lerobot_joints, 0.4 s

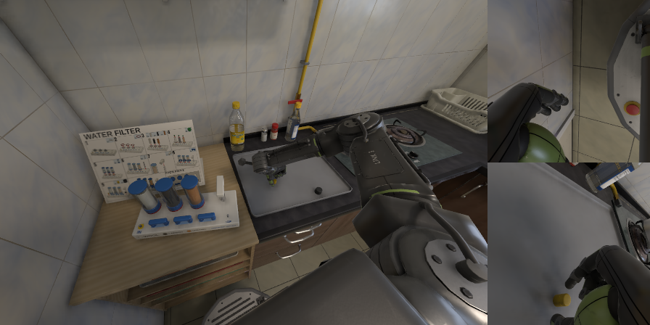R joints 87 46 -124 95 51 -81 112, 472 -370 845, -20 -17 -97, 61 -79 1, 21, tips 15 21 125, 15 72 125, 7 43 74, -10 40 66, -22 39 59. L joints 25 29 -123 61 58 -37 105, 29 257 495, -76 -24 -61, -39 -59 71, 96, tips 15 12 123, 21 -106 124, 4 -106 125, -13 -107 122, -28 -104 102. Torso joints 474. Base. Head -25 45. Camera 96 -35 1445, 64 -30 -71, -42 -91 0
{"right_j1.pos": 87.3, "right_j2.pos": 46.1, "right_j3.pos": -124.0, "right_j4.pos": 95.1, "right_j5.pos": 50.6, "right_j6.pos": -80.7, "right_j7.pos": 112.2, "right_grip.pos": 22, "right_thumb_x.pos": 14.9, "right_thumb_y.pos": 21.2, "right_thumb_z.pos": 124.5, "right_index_x.pos": 15.1, "right_index_y.pos": 71.9, "right_index_z.pos": 124.9, "right_middle_x.pos": 6.7, "right_middle_y.pos": 43.2, "right_middle_z.pos": 74.2, "right_ring_x.pos": -10.0, "right_ring_y.pos": 40.0, "right_ring_z.pos": 65.8, "right_little_x.pos": -21.7, "right_little_y.pos": 39.4, "right_little_z.pos": 59.4, "left_j1.pos": 24.9, "left_j2.pos": 28.8, "left_j3.pos": -123.5, "left_j4.pos": 61.1, "left_j5.pos": 57.5, "left_j6.pos": -36.5, "left_j7.pos": 104.8, "left_grip.pos": 100, "left_thumb_x.pos": 15.0, "left_thumb_y.pos": 12.1, "left_thumb_z.pos": 123.1, "left_index_x.pos": 21.1, "left_index_y.pos": -105.7, "left_index_z.pos": 124.2, "left_middle_x.pos": 4.0, "left_middle_y.pos": -106.2, "left_middle_z.pos": 125.3, "left_ring_x.pos": -12.5, "left_ring_y.pos": -106.9, "left_ring_z.pos": 121.5, "left_little_x.pos": -28.1, "left_little_y.pos": -104.4, "left_little_z.pos": 102.2, "t1.pos": 473.7, "forward.pos": 0.0, "left.pos": 0.0, "turn_left.pos": 0.0, "pan.pos": -25.0, "tilt.pos": 45.0}

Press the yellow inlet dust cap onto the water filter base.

{"right_j1.pos": 87.4, "right_j2.pos": 46.5, "right_j3.pos": -124.1, "right_j4.pos": 95.3, "right_j5.pos": 50.5, "right_j6.pos": -80.6, "right_j7.pos": 112.1, "right_grip.pos": 14, "right_thumb_x.pos": 15.0, "right_thumb_y.pos": 27.4, "right_thumb_z.pos": 124.5, "right_index_x.pos": 15.0, "right_index_y.pos": 66.4, "right_index_z.pos": 125.3, "right_middle_x.pos": 6.6, "right_middle_y.pos": 43.3, "right_middle_z.pos": 74.4, "right_ring_x.pos": -10.0, "right_ring_y.pos": 39.9, "right_ring_z.pos": 65.8, "right_little_x.pos": -21.6, "right_little_y.pos": 39.1, "right_little_z.pos": 58.7, "left_j1.pos": 24.9, "left_j2.pos": 28.8, "left_j3.pos": -123.5, "left_j4.pos": 61.1, "left_j5.pos": 57.5, "left_j6.pos": -36.5, "left_j7.pos": 104.8, "left_grip.pos": 100, "left_thumb_x.pos": 15.0, "left_thumb_y.pos": 12.0, "left_thumb_z.pos": 123.1, "left_index_x.pos": 21.1, "left_index_y.pos": -105.7, "left_index_z.pos": 124.2, "left_middle_x.pos": 4.0, "left_middle_y.pos": -106.2, "left_middle_z.pos": 125.3, "left_ring_x.pos": -12.5, "left_ring_y.pos": -106.9, "left_ring_z.pos": 121.5, "left_little_x.pos": -28.1, "left_little_y.pos": -104.4, "left_little_z.pos": 102.2, "t1.pos": 473.7, "forward.pos": 0.1, "left.pos": 0.0, "turn_left.pos": 0.0, "pan.pos": -24.9, "tilt.pos": 45.0}
